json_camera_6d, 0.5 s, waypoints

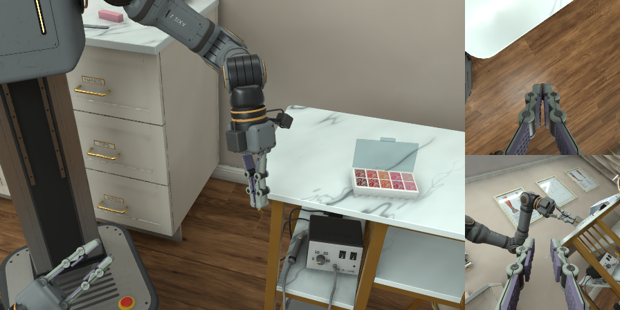R -237 177 806, 75 -66 8, 66 75 1, 24. L 49 79 857, 13 96 26, 65 12 -75, 2. Camera 881, 1 -83 -56
{"right": {"position": [-0.237, 0.177, 0.806], "rotation": [0.065, -0.044, -0.997, 0.658, 0.753, 0.010], "gripper": 0.024}, "left": {"position": [0.049, 0.079, 0.857], "rotation": [0.751, -0.264, 0.606, 0.648, 0.117, -0.752], "gripper": 0.002}}

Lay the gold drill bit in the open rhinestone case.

{"right": {"position": [-0.237, 0.177, 0.806], "rotation": [0.065, -0.044, -0.997, 0.658, 0.753, 0.010], "gripper": 0.024}, "left": {"position": [0.201, 0.018, 0.883], "rotation": [0.737, -0.663, -0.130, 0.119, 0.317, -0.941], "gripper": 0.000}}
